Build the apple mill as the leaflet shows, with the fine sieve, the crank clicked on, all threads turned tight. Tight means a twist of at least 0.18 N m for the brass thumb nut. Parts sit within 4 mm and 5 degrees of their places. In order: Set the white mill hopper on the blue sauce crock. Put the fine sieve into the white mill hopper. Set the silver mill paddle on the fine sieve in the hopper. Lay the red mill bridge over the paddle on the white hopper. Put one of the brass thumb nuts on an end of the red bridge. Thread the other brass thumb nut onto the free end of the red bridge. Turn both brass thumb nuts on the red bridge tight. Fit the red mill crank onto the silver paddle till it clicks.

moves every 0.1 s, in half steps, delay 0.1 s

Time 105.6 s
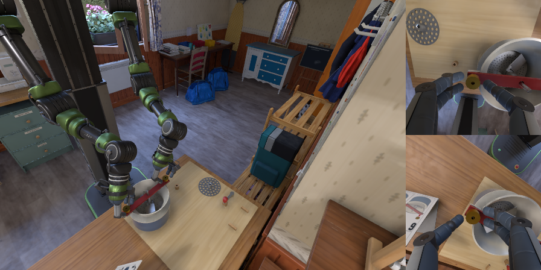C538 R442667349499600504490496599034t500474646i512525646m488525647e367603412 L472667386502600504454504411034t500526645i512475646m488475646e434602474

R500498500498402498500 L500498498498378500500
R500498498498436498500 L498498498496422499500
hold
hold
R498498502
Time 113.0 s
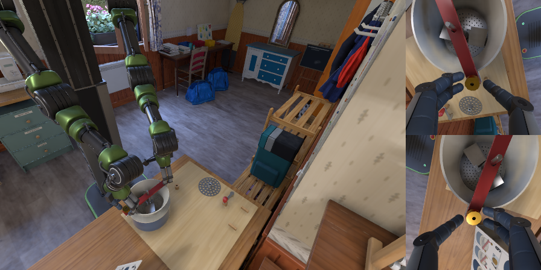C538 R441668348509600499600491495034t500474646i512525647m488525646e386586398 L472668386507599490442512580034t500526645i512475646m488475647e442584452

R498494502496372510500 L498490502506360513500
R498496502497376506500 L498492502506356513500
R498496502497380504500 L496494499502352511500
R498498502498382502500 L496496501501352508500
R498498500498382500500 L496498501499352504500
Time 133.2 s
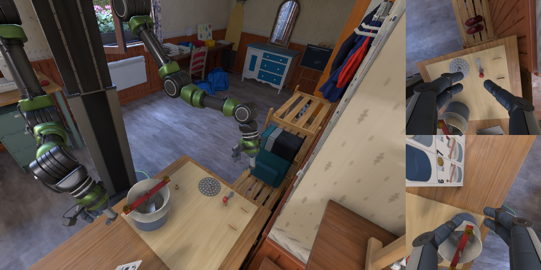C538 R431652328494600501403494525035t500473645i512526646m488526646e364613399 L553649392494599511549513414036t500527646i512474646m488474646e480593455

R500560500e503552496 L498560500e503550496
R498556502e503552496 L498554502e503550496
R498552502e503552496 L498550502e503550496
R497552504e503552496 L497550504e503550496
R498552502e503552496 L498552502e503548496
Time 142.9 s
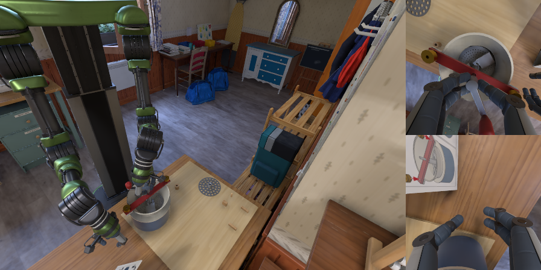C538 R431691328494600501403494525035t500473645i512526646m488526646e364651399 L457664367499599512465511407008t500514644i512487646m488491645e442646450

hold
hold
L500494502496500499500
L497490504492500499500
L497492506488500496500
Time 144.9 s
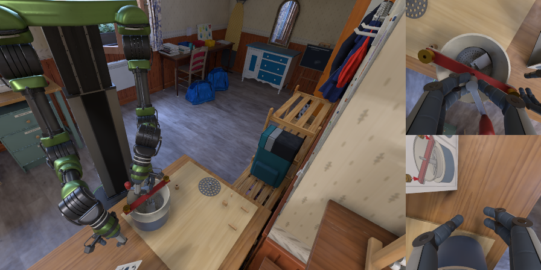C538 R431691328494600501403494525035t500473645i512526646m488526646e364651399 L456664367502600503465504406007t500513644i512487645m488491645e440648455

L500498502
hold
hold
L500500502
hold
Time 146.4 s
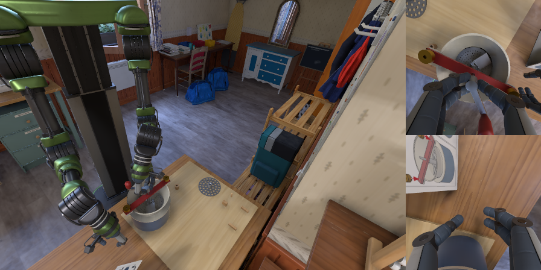C538 R431691328494600501403494525035t500473645i512526646m488526646e364651399 L456664367502600503465503406008t500513644i512487645m488490645e440649455

L506500499
L506500503
L503500509
L499500508t500486494m500510496
L495500505t500490496i500510496m500507497
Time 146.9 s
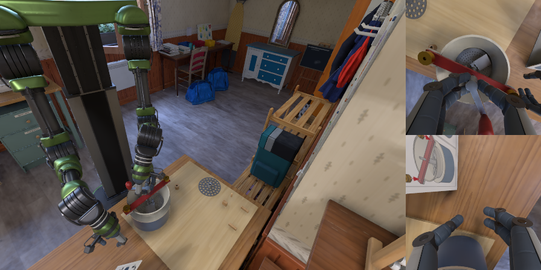C538 R431691328494600501403494525035t500473645i512526646m488526646e364651399 L457664367502600503465503406008t500513644i512487645m488490645e440649455

L494500499
L494500497
L501500496
L504500499
L505500505
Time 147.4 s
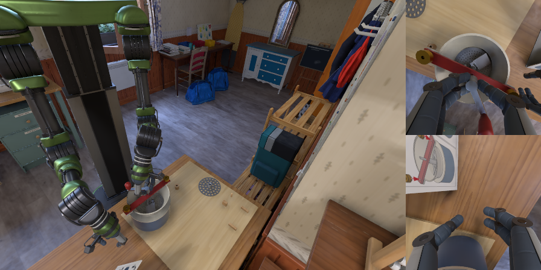C538 R431691328494600501403494525035t500473645i512526646m488526646e364651399 L457665366502600503465503406008t500513644i512487646m488490645e440648455

L503502507
L501506506
L498510502
L498512502
L498512502
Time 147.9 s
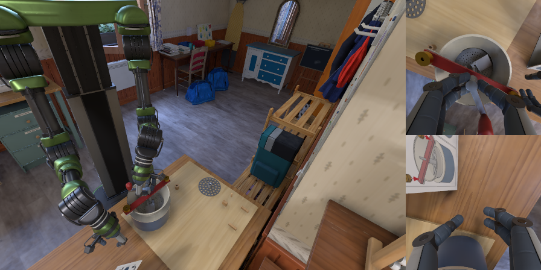C538 R431691328494600501403494525035t500473645i512526646m488526646e364651399 L457666367502600503465503406008t500513644i512487646m488490645e440649456

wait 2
Lt500488495i500512496m500508497
Lt500486494i500513495m500510496
Lt500484493i500515494m500511495
Lt500483493m500512495
Lt500491497i500508497m500506498
Lt500501500i500500501m500500501
L502500500498502500500t500502500i500498500m500498500
Lt500503500i500497500m500497500
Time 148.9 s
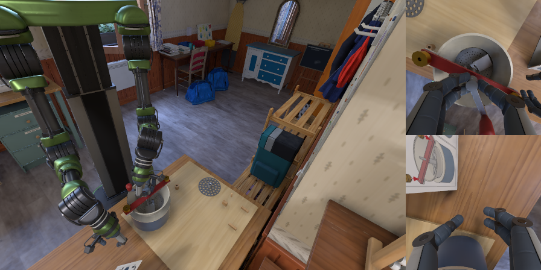C538 R431691328494600501403494525035t500473645i512526646m488526646e364651399 L457667367502600503465503406010t500515645i512486646m488490646e440649456

Lt500503500i500496500m500496500
Lt500508500i500492500m500488500
L500490502t500517500i500482500m500477500
L500472502500498500500t500524500i500476500m500466499
L501456508t500519501i500482501m500478501
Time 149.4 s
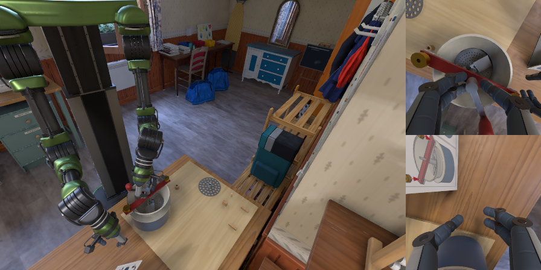C538 R431691328494600501403494525035t500473645i512526646m488526646e364651399 L457667367502600502464503407035t500526645i512474646m488475646e440649456

L505452519i500489500m500489500
L512460535502500500500m500499501
L518476548
L522494552504500499500
L518508548
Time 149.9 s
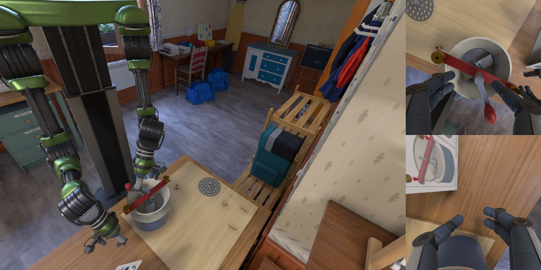C538 R431691328494600501403494525035t500473645i512526646m488526646e364651399 L459659372502600503465503406066t500542646i512459646m488458647e441649457

L512510535
L507508521
hold
hold
hold
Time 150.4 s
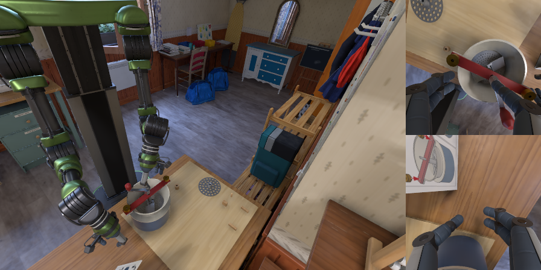C538 R431691328494600501403494525035t500473645i512526646m488526646e364651399 L462661378502600504465505407066t500542646i512459646m488459647e441651460

L498500502502500500500
hold
L498508502
L497514504
L497522504
L499526504t500502500
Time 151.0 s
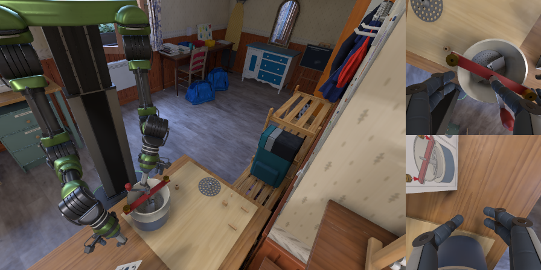C538 R431691328494600501403494525035t500473645i512526646m488526646e364651399 L462661378502600504465504406065t500541645i512459646m488459647e441651461

L499532504504500501500
L499536504
Lt500504501
hold
Lt500505502
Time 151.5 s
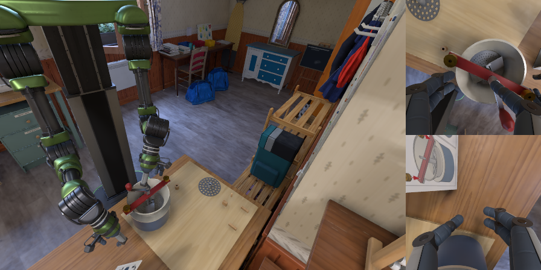C538 R431691328494600501403494525035t500473645i512526646m488526646e364651398 L462662377501600501465501406064t500539644i512459646m488459647e441651462

Lt500506503
hold
Lt500506503
L497520504
L498500502t500507502
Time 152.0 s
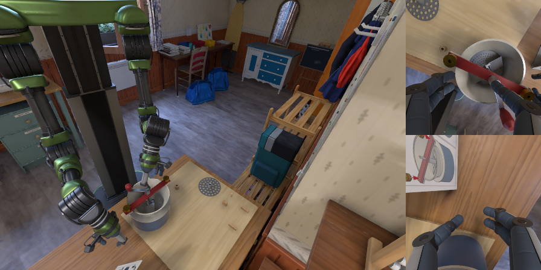C538 R431691328494600501403494525035t500473645i512526646m488526646e364651398 L462662377501600500465500406065t500540645i512459646m488459647e441651462

L498488500t500507502
L498486498
L492488485509500497500
L483490469511500498500t500499499
L475494453511500496500t500496499
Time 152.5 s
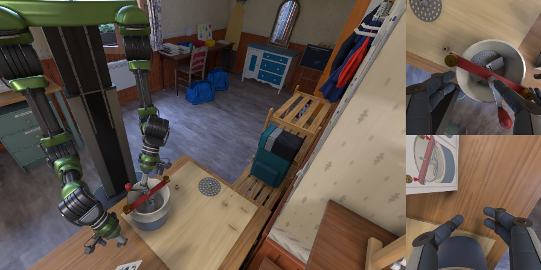C538 R431691328494600501403494525035t500473645i512526646m488526646e364651398 L461660376502600506465506406071t500547647i512459646m488459647e442649457

L475496445511500496500
L480498452509500495500t500497499
L489498472
hold
hold
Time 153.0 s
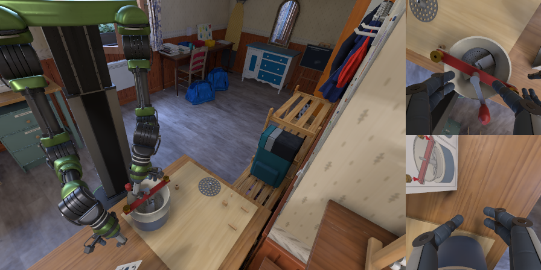C538 R431691328494600501403494525035t500473645i512526646m488526646e364651399 L457660366504599513465513407067t500542646i512459646m488459647e441645449

hold
hold
L500512502t500496500i500504500m500504500
L500526500t500488500i500512500m500512500
L500532502t500488500i500512500m500512500
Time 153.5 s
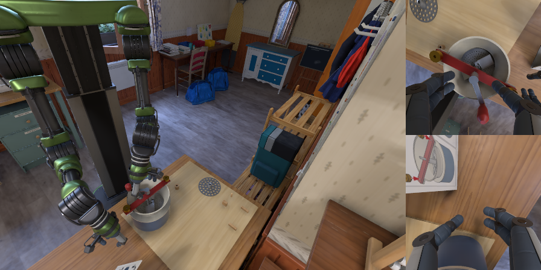C538 R431691328494600501403494525035t500473645i512526646m488526646e364651399 L457661367504599512465513407063t500541645i512460646m488460647e441645449

L500528502t500488500i500512500m500512500
L499520504t500488500i500512500m500512500
L499516504t500488500i500512500m500512500
Lt500488500i500512500m500512500
Lt500497500i500501500m500502500
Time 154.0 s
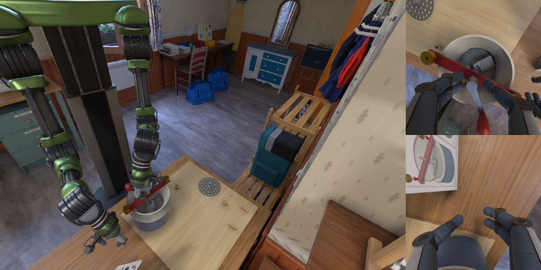C538 R431691328494600501403494525035t500473645i512526646m488526646e364651399 L457666367504599512465513407027t500522646i512478647m488478647e440647451

Lt500492497i500506498m500507498
Lt500497500i500503500m500504500
Lt500496500i500504500m500505500
Lt500503501i500503501m500499500
Lt500495498i500503499m500505498
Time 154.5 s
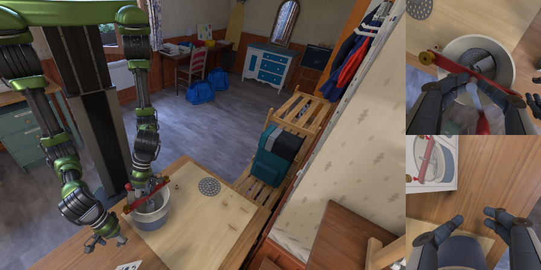C538 R431691328494600501403494525035t500473645i512526646m488526646e364651399 L457666367504599512465513407015t500516645i512485646m488484647e440647451

Lt500485493i500510496m500512495
Lt500478489i500515493m500518493
Lt500484493i500510496m500515494
Lm500518493
Li500502499m500519492
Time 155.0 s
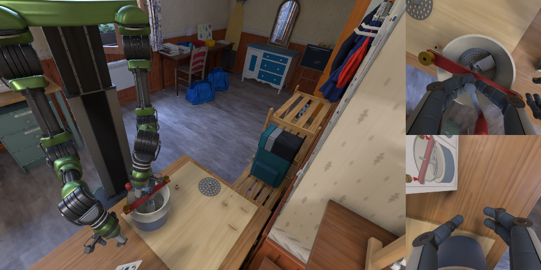C538 R431691328494600501403494525035t500473645i512526646m488526646e364651399 L457667367504599512465513407006t500511643i512493643m488484646e440647451

hold
L498496502
L498494502
L498490502
L500486502
L500484502
hold
Lt500485493i500503499m500521491
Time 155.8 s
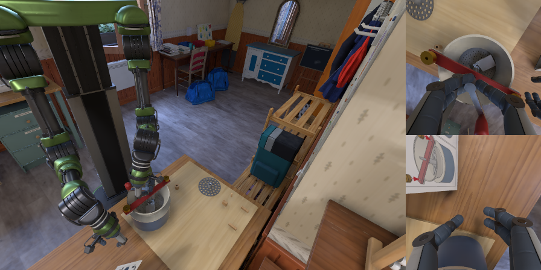C538 R431691328494600501403494525035t500473645i512526646m488526646e364651399 L457665367504599512465513407006t500512643i512493643m488484647e440646451

Lt500483492i500505498m500523490
Lt500481490i500507497m500525488
Lt500480490i500508497
Lt500481490i500507497
L500496502t500482491i500505498
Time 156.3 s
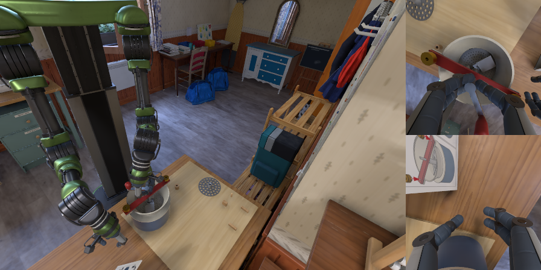C538 R431691328494600501403494525035t500473645i512526646m488526646e364651399 L457665366504599512465513407005t500511643i512494643m488484646e440646451

L500502502
L500506502t500484492i500504498m500524489
L497510504t500484493i500503499
L497510504t500487495i500501500m500522491
Lt500491497i500497502m500519493
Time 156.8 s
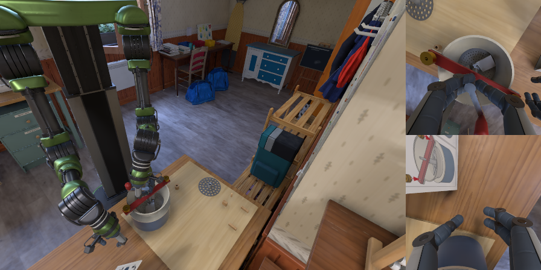C538 R431691328494600501403494525035t500473645i512526646m488526646e364651399 L457666366504599512465513407005t500511643i512494643m488484646e440647451

L500502502m500518493
Lt500492497i500497501m500516494
Lt500493497i500496501m500514494
Lt500494498m500513495
R500494502 Lt500496498i500497501m500511496
R494478501 Lt500499499i500500501m500504499
R488454500500502500500 Lt500501500i500501500m500499500
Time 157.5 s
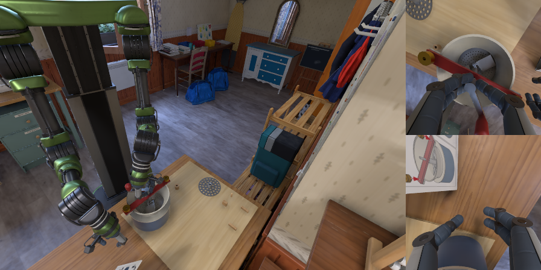C538 R431691328494600501403494525035t500473645i512526646m488526646e364651398 L457667366504599512465513407008t500512644i512492644m488483647e440647451

R476416496500504500500 Lt500502500i500499500m500498500
R468384495500506500500 L500498502t500503500i500497500m500497500
R463358494500508500500 L499480504t500504500i500495500m500496500
R459350493500508500500 L499458504t500513501i500481501m500488499
R461354493500508500500 L500428502t500521501i500469501m500482499
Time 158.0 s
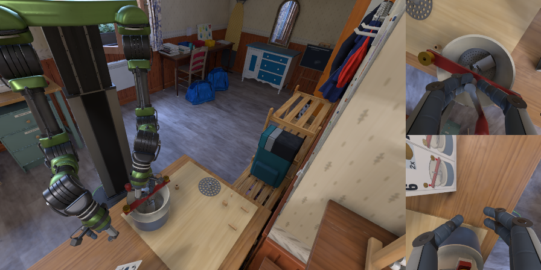C538 R426670327495600501404495529035t500473645i512526646m488526646e365649394 L457665367504599512465513407015t500516644i512489644m488479647e440646450

R465372494502508502500 L500406502t500520501i500475501
R472400495502506502500 L500390500i500485501m500490500
R480430497 L500388502t500507500
R490460500500502500500 L500404502
L499428504
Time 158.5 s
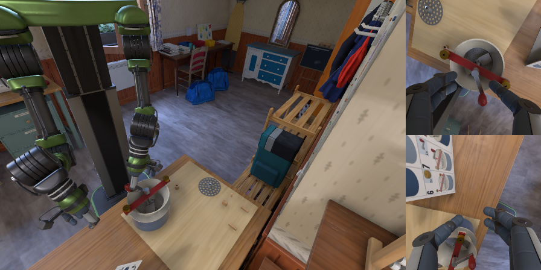C538 R419647325494600501406494533035t500473645i512526646m488526646e368644386 L457645366504599512465513407058t500538645i512463646m488463646e443640441

L499458504
hold
hold
R500498502
hold
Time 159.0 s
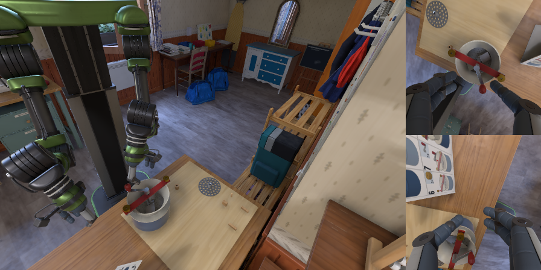C538 R419646325495600501406494533035t500473645i512526646m488526646e369644386 L457638366504599512465513407059t500539645i512462646m488462646e444638439

hold
hold
hold
R501498504
hold
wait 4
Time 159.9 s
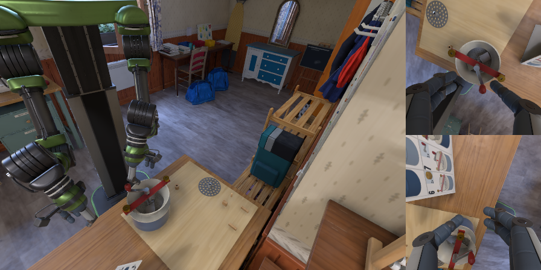C538 R419646325495600501406494533035t500473645i512526646m488526646e369644386 L457638366504599512465513407059t500539645i512462646m488462646e444638439

hold
hold
hold
hold
hold
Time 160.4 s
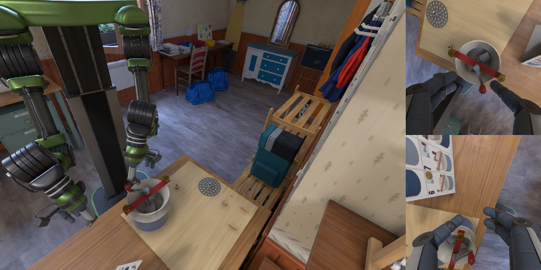C538 R419646325495600501406494533035t500473645i512526646m488526646e369644386 L457638366504599512465513407059t500539645i512462646m488462646e444638439

done
